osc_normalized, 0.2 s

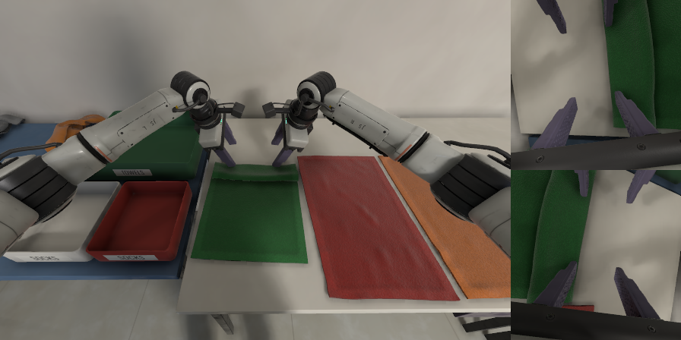R 643 -66 860, 31 23 -92, 95 0 32, 69. L 643 77 861, 32 -22 -92, -94 0 -33, 69. Base. Head 0 46. Camera 151 0 1285, 70 0 -72, 0 -100 0

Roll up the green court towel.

[-0.017, 0.029, 0.064, -0.069, 0.027, -0.028, 0.12, -0.017, -0.023, 0.058, 0.055, 0.028, 0.013, 0.13, 0.000, 0.000, 0.000, 0.000, 0.000]
